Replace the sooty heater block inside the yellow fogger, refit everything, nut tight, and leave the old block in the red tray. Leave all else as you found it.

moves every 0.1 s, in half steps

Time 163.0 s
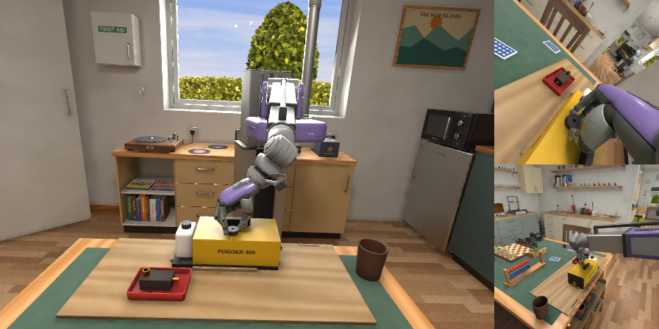C516 R493585400499600500401499488016t510530621i524564623m502559621r493529564l483531557e523530431

Rm501482491
R501496498500502500500t517533483i496478493m503487494
hold
Ri496477492m503489495
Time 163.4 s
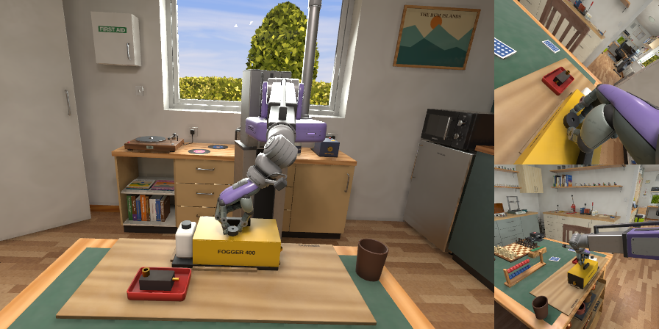C516 R493585400499600500401499488017t513530621i523565623m505558621r493529564l483531557e523530431

R503498495500504500500m500487493
R503498495500508500500
R503498495500524500500
R503498495500536500500m501489494
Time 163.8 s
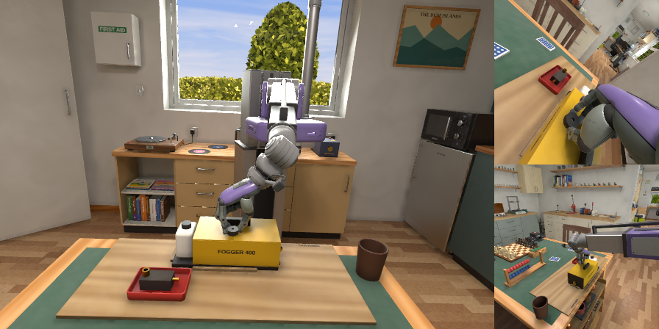C516 R493585400499600500400499498016t513530621i523565623m504557621r493529564l483531557e523530429

R503498495500530500500
hold
R501498496
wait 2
R501498496499504498500
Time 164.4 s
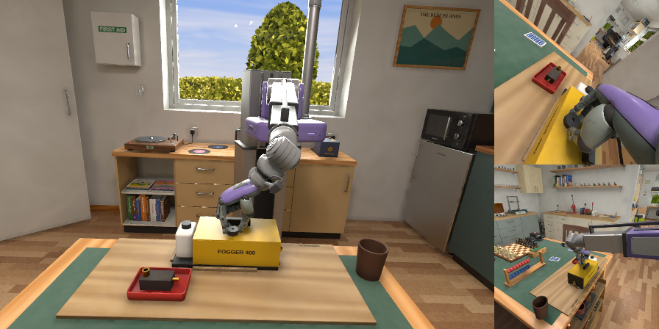C516 R493585400499600501400499507016t512530621i524565623m505558621r493529564l483531557e524530426

R501498496499508498500t517533483
R501498496500524500500
R501498496500538500500
R501498496500530500500
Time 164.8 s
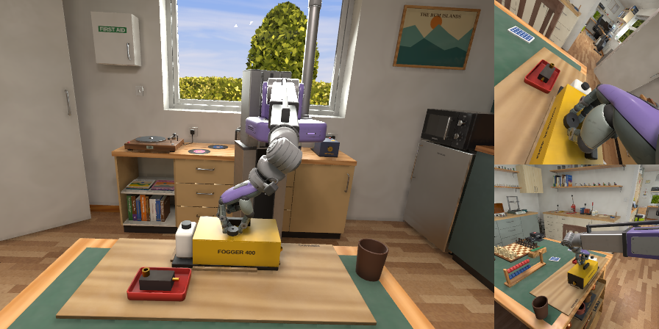C516 R493585400499600500403499524017t512530621i524565623m505558621r493529564l483531557e524530422

R501498496500514500500
Rt518534482i496475491
hold
hold
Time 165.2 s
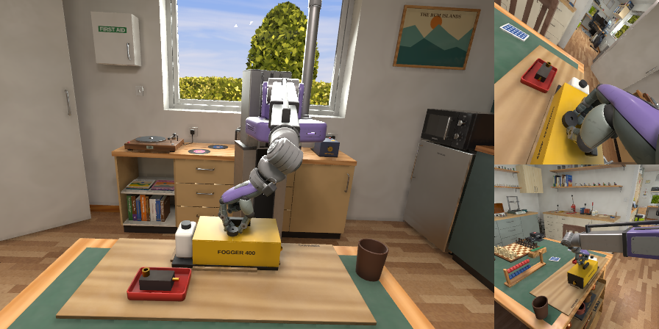C516 R493585400499600501403499526014t514531621i518565623m505555619r493529564l483531557e524530421

R498498492i502477492m500494497
hold
R498498492500504500500
R496498493498508501500t513532483i500475491m500496499
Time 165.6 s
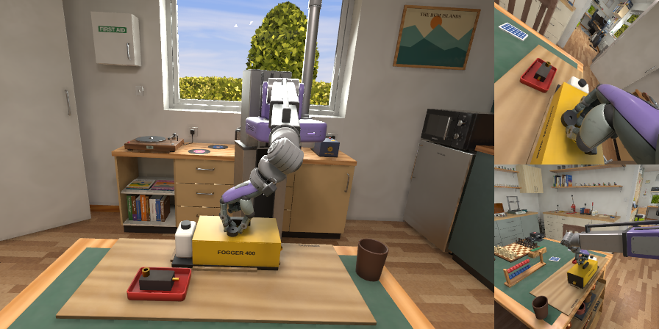C516 R494585400499600501404499528011t516532621i522565623m506551617r493529564l483531557e524530420

R496498493498524501500m500499500
R496500493498536499500t510530485i497477493m500496498
R495500491499528498500t509531485i491477492
hold
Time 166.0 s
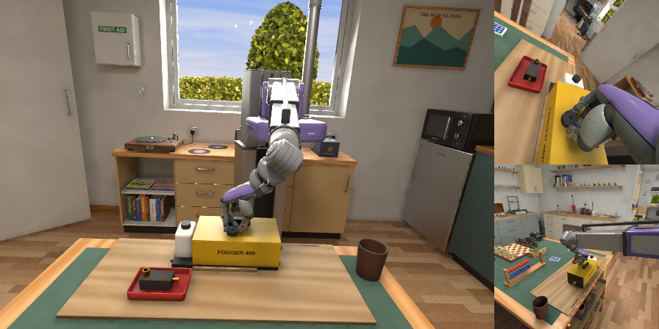C516 R494585400500600501411500545008t513533620i523565623m506547616r493529564l483531557e523530416

Rt514530484
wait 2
Rt509516494i500488497
R494498493498496501500t499500500i501500500r500500501l501500500
R494498493498476501500t500499500i500501500m500501500r500500501l501500500
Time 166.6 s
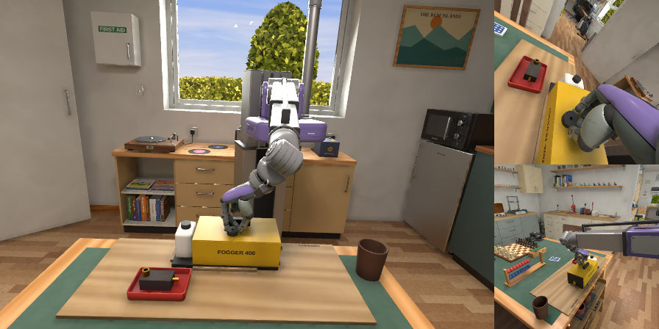C516 R494585400500600500410499544009t512532621i521566623m505546615r493529564l483531557e523530416

R494498493498452501500r500500499l499500500
R495498495500422500500t501500500i499501500m500503501r500500499l499500500
R496498495500400500500t501499500m501505502
R496498495500390500500t501495500i500504500m501511504r500500501l501500501
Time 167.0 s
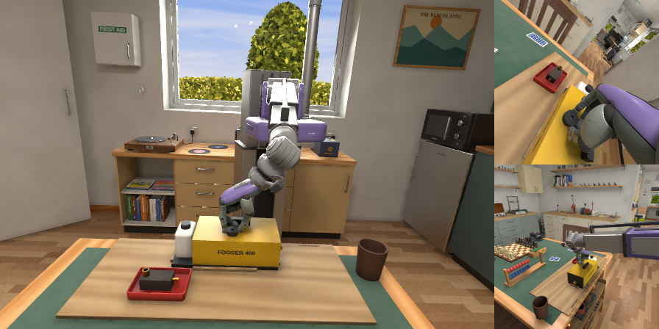C516 R493585400500600500400500496011t512531621i520569623m505543612r493529564l482531557e523530429

R498498494498390501500t501492500i502507499m502526508r499501505l500500506
R498496494498406501500t502490501i502509499m502536511r499500506l500500509
R496494495498428501500t502492501i503509499m502542512l500500506
R492496494498458501500i503505499m501548511r500500506l500501507
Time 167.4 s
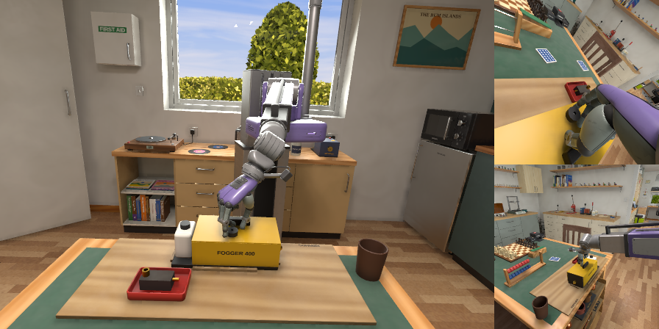C516 R494585400500600500423500436028t515522621i522582623m505548612r492529571l482531563e517529444

R490500494498482501500t501496500i503501499m501554509r500500505l500501506
R488500493t498494501i502498500m500555509r500501503
Ri501497500m500557509r499501503
Rt496492501i501496501m500557508l500501502
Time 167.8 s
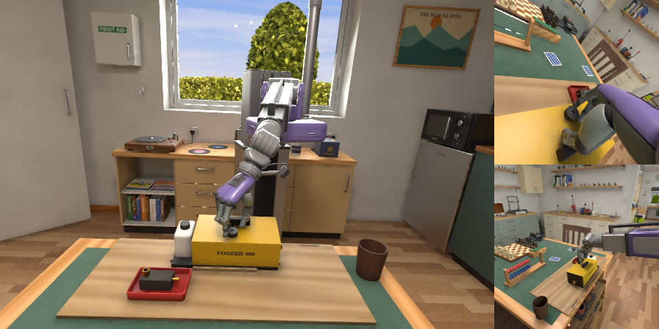C516 R493584400500600499427499431045t518521622i525583622m505578622r492530576l482531569e515528446

Rt496496501i499496501m501517502r499501502
Rt499500500i499496501m501482501r500501501
Rt500502500m501474501l501501501
R502498501i499497500m500480499
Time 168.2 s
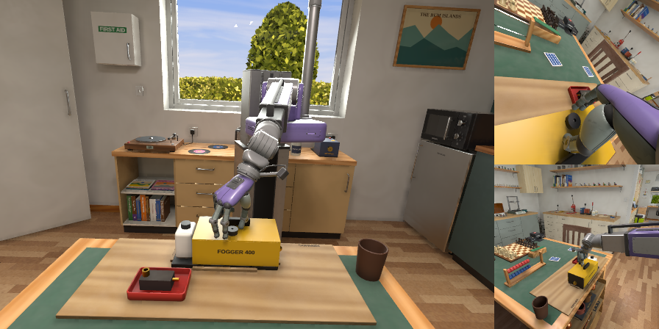C516 R493585399500600500428499431049t514517622i524578623m506586624r491531578l482532570e515529445

R502500501
hold
hold
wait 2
R498498501t500499500i500499500m500499500
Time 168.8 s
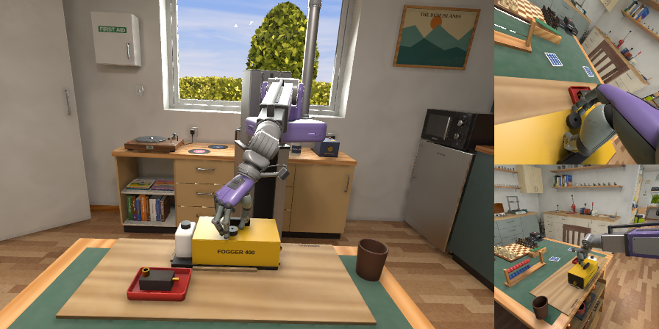C516 R493585399500600499428499430043t515519622i524576623m506576623r491531578l482533570e515529446

R496498499502500499500t500501500i500497500m500497500
Ri500495500m500496500
Rt501504500i500495500m500496500
Rt500505500i500495500m500496500
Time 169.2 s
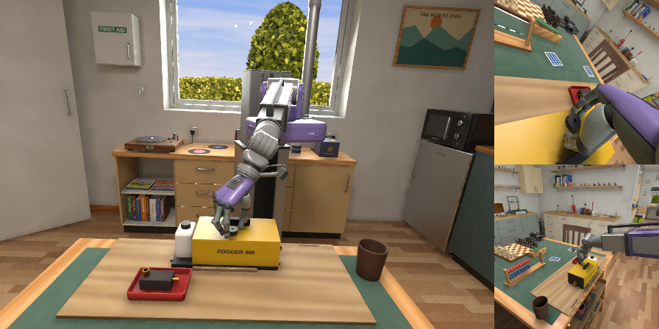C516 R493585399500600500428500430036t515520622i524571623m506572622r491531578l482533570e515529445

Rt500505500i500495500m500496500
Rt500505500i500495500m500496500
Rt500505500i500495500m500496501
Rt500505500i500495500m500496501
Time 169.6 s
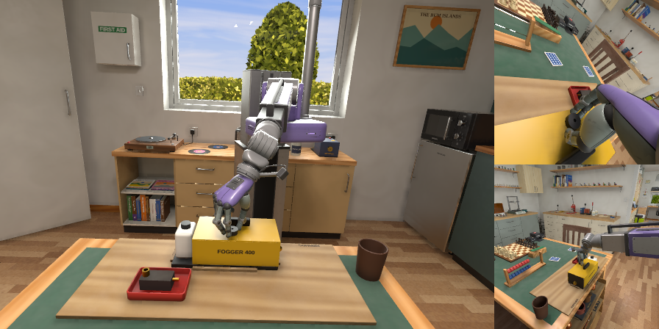C516 R493585399500600500428500430026t515526622i524567623m506567623r491531578l482533570e515529445

Rt500505500i500499500m500496500
Rt500501500m500494500
Rt501508498i499494499m500496499
Rt502522492i498486497m500489496r500499496l501499498
Rt504533485i497480495m500484492l501499496
Rt503529487i498483495m500486493r500499496l502499496
Rt504528488r500499496l502499496
Rt505531486i497482495m499485493r500499496l502500496
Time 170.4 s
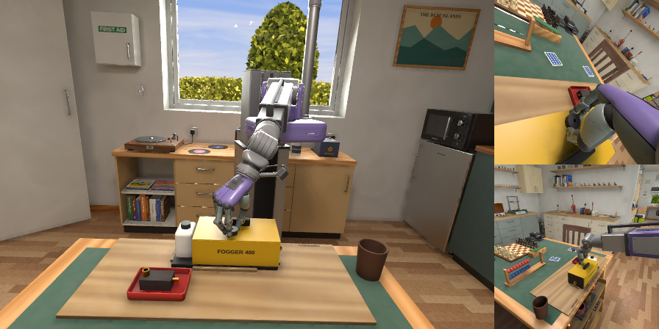C516 R493585399500600500428500430020t514529622i524564623m507564623r492530574l483531566e515529445

Rt506534483i497481494m498483492r500499496l501499496
Rt506536482i496479494m498482492r500499496l501499496
Rt506532484i497481494m499484492r500499496l500499496
Rt505527488i497483495m500487494r500499496
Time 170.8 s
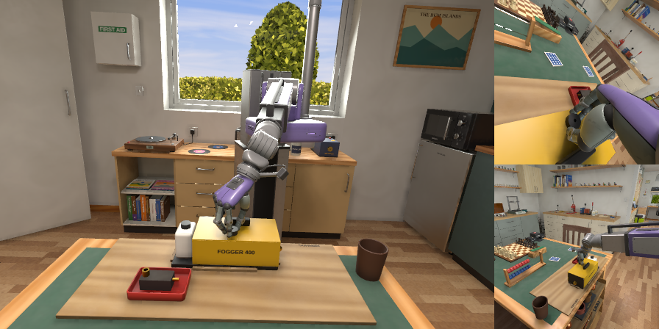C516 R493585399500600500428500430020t513529622i524564623m505564623r492529569l484530560e515529445

Rt506530486i498482495m501485493r500499496
Rt507535483i497479494m500483492r500500496l500501498
Rt507533485i497481494m500484493r500500496
R501498502500506500500t506534483i496480494m499483492
R501498502500526500500t507536482r500500497
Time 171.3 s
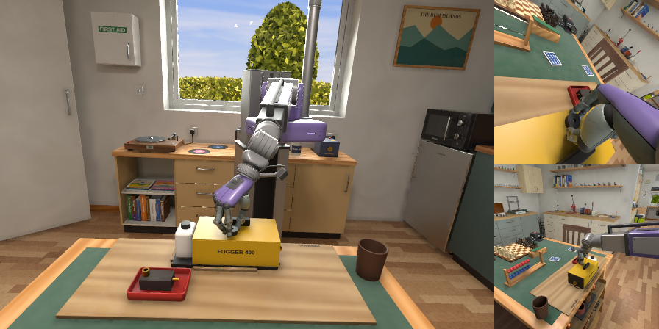C516 R492585399500600500427500431020t514529622i525564623m507564623r492528565l483531557e515529445

R501498502500544500500
R500498500500554500500m498482491
R501498502500554500500
R499498502500536500500
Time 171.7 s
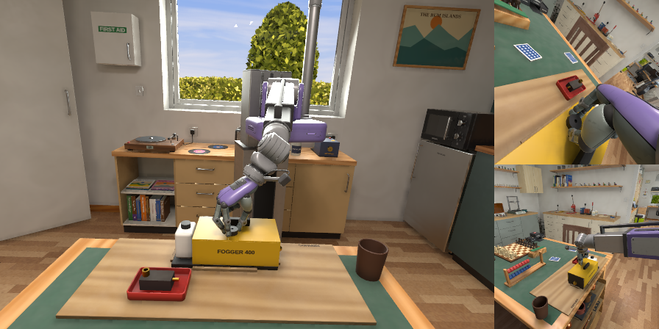C516 R493585399500600499407500463019t509530621i525562623m507566623r492528564l483531557e520529438

Rt513535482m498479490
hold
hold
R497498505502502499500t515535482
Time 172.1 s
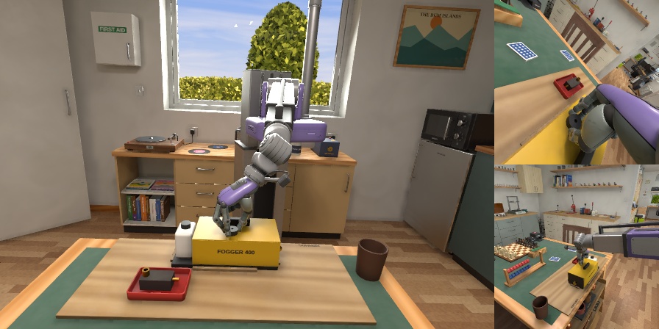C516 R493585399500600500406500465018t510530621i525562623m504565623r492528564l483531557e521529437

R497498505502506499500
R497498503500516500500i495481493m501481491
R499498502500526500500
R497498505500530500500
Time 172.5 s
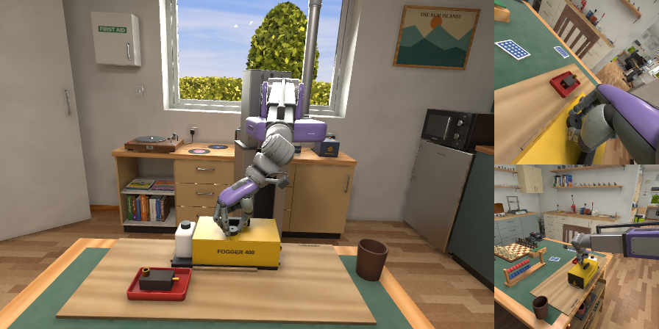C516 R493585399500600500403500477018t511530621i525562623m504565623r492528564l483531557e522529434

R497498505502530499500
R497498505502520499500t515535482
hold
R498498507500504500500t517535482
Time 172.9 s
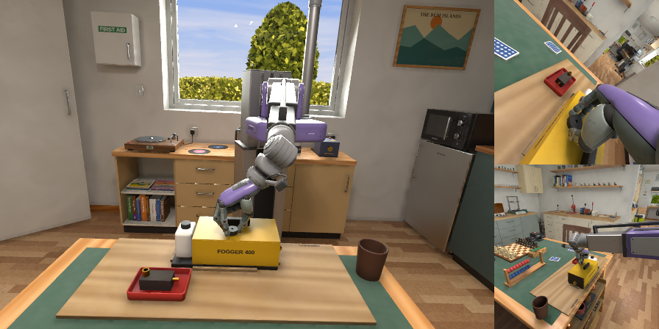C516 R493585398500600500401500487018t510530621i525561622m504565623r492528564l483531557e523529430

hold
Rt518535481i496481494
hold
Rt515528488i497486496m501485494
Rt505510497i498495498m500495498r500500499
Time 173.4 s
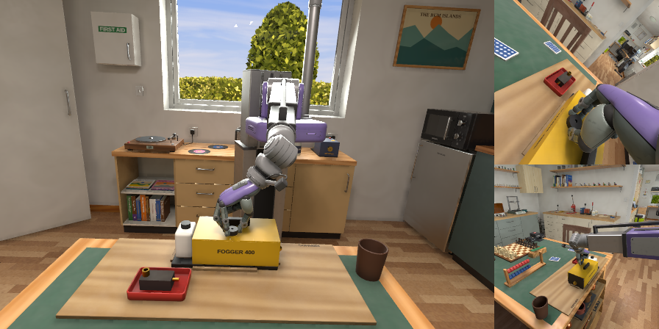C516 R493585399500600500401500487018t511530621i526561623m505565623r492528564l483531557e523529431

Rt499500500i499500500m499500500r500500501
R497498505t499499500i499501500m499500500r499500500
Ri499501500m500501500r500500499
R499498504t500500499i499501500r500500499
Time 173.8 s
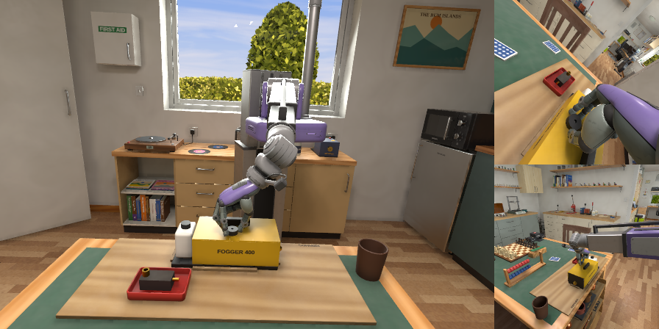C516 R493585399500600500401500488023t510527622i526564623m504566623r492528565l483531557e523529430

Rt500498499i499502499m500503499
Rt502493500i499506500m500507500r500500503l500500503
Rt504492500i499510499m501508500r499501506l500500505
Rt504495501i498509500l499501510
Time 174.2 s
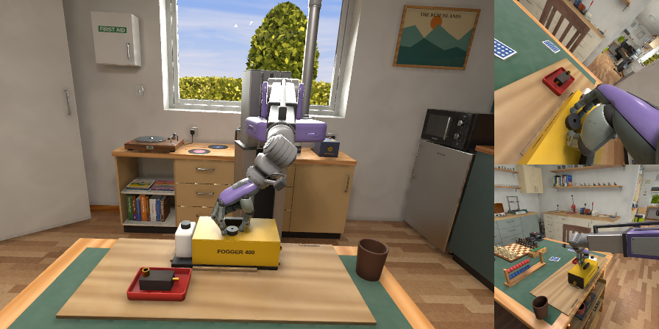C516 R493585399500600500401500488031t511524621i525568623m504571623r492528566l483531558e523529431

Ri499504500m501502500l499501506
Rt502501501i499500501m501499500r500501503l500500503
R501496502t501501500r500501503l500501502
R499488502t501501500i500499500r500501503l500501502
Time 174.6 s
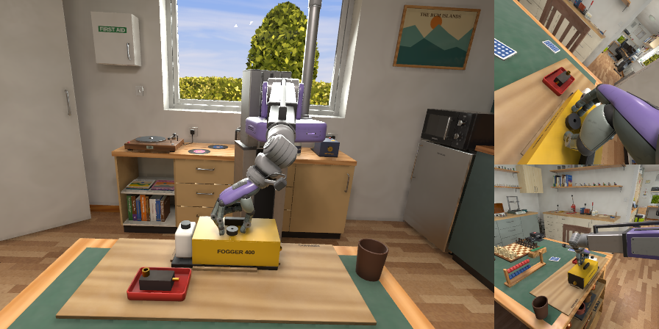C516 R493585399500600500401500488038t515521622i524574623m506574623r492530573l482531565e523529431

R498476501500498500500t500499500i500501500m500501500r500501503l500501502
R500458500495490505500t500495500i500505500m500505500r500501503l500501502
R501442498492480515500t500494500i500506500m500506500r500501503l501500504
R503426497484464525500
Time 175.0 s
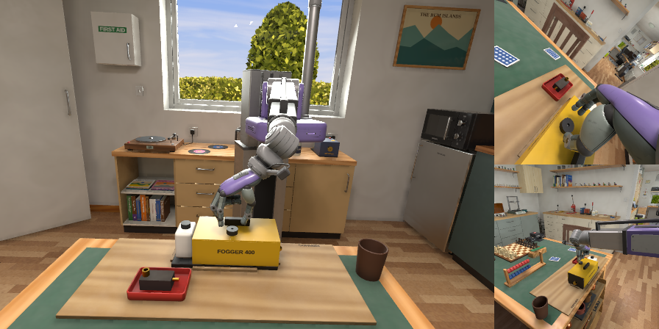C516 R493579399497600498401497484043t515519622i524577623m506576623r492531576l482532567e524524434

R505418495479448535500
R505414495476440540500
R503416495474440541500
R500420494474440541500
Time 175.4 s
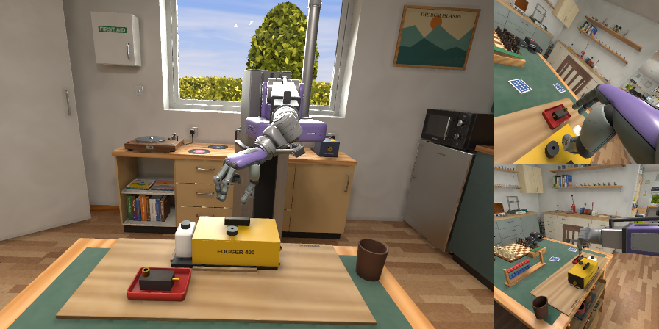C516 R493560397475594476421466449049t515515622i524580623m506580623r492532578l482532570e527518450

R499430496477446538500
R499448496482458530500
R501466498487470520500
R499484498493482510500
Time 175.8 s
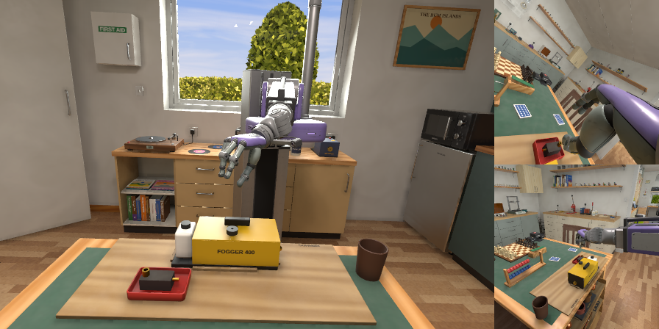C516 R492548395466583456449445434050t515515622i524580623m506580623r492532578l482532570e524518462

hold
hold
hold
hold
